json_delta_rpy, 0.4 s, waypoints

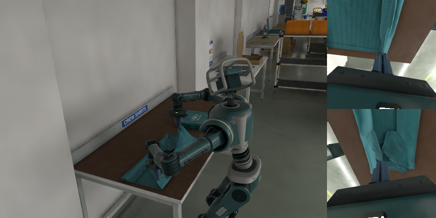R 424 -145 994, -2 0 -100, 100 7 -2, 3. L 357 310 866, -13 0 -99, -99 0 13, 4. Base. Camera -320 1488 1829, 43 -82 -37, -89 -45 -5

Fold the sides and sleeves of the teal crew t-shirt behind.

{"right": {"position": {"x": 32.0, "y": 0.3, "z": -21.4}, "rotation": {"roll": -0.2, "pitch": 2.4, "yaw": -0.9}}, "left": {"position": {"x": 7.4, "y": 0.0, "z": -3.6}, "rotation": {"roll": 0.0, "pitch": 3.5, "yaw": 0.0}}, "base": {"forward": -0.1, "left": 0.0, "turn_left": 0.0}}
